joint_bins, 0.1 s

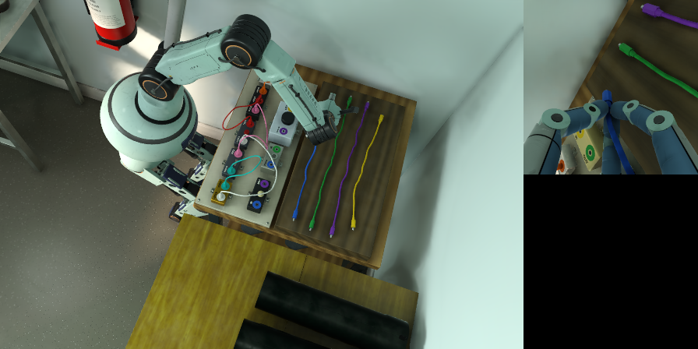R joints 4 26 103 63 64 43, 474 164 885, 3 80 -60, 2 -61 -80, 4, tips 0 -12 147, 7 4 147, -7 6 147. Torso joints 158. Base. Camera 436 -778 2196, -7 43 -90, 95 31 8

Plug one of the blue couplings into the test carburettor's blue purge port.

129 113 129 105 126 141 2 128 128 128 128 128 128 128 128 128 128 128 128 128
